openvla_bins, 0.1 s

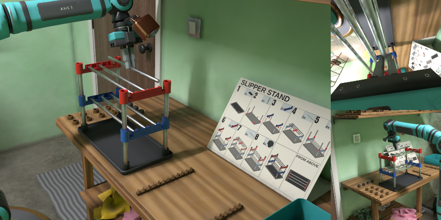R -125 -162 1201, 18 97 14, 81 -22 54, 11. Base. Camera 671, 2 -91 -41

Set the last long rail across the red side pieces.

128 128 128 128 128 128 0 128 128 128
